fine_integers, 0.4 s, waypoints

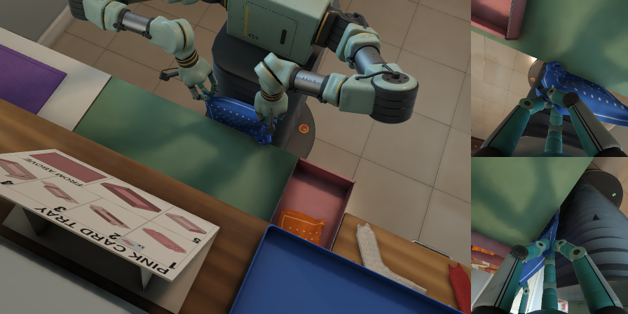R 322 -91 148, -1 34 -94, -100 -2 0, 0, tips 0 -8 148, 4 5 148, -5 4 148. L 318 114 148, -1 7 -100, 80 -59 -5, 13, tips 0 -9 141, -19 -7 137, -6 14 142. Base. Camera 877 241 1191, -36 -15 -92, -44 90 3
32230,-9109,14786,-20558,20119,3573,0,0,-778,14817,431,491,14762,-543,362,14837,31767,11421,14812,-27461,-13834,-400,1329,0,-934,14137,-1872,-666,13665,-573,1357,14195,0,0,0

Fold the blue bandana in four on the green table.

35859,-9051,12520,-20545,20113,3534,4177,0,2147,12844,-2831,-1676,11724,2825,-1645,11749,35426,11487,12548,-27482,-13834,-433,3829,0,-2239,13046,-2622,1536,12173,2486,1455,12034,-1,-11,-4
